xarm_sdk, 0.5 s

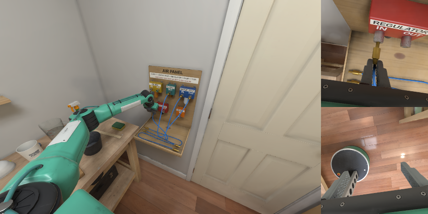R 370 -443 306, 0 0 -100, 0 -100 0, 110. L 779 406 156, 42 -1 -91, 0 -100 1, 9. Base. Head 26 32. Camera 136 39 668, 77 37 -53, 43 -90 0
right.set_servo_cartesian([370.1, -442.9, 305.9, -180.0, 0.1, 0.0])
right.set_gripper_position(850)
left.set_servo_cartesian([778.8, 405.9, 156.0, 179.1, -24.8, 0.1])
left.set_gripper_position(67)
base.move(0.0, 0.0, 0.0)
head.move(25.6, 31.5)

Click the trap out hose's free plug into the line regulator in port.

right.set_servo_cartesian([368.7, -443.4, 306.1, -179.9, 0.1, 0.0])
left.set_servo_cartesian([806.6, 405.9, 155.0, 179.2, -25.0, 0.1])
left.set_gripper_position(0)
base.move(-0.8, 0.0, 0.1)
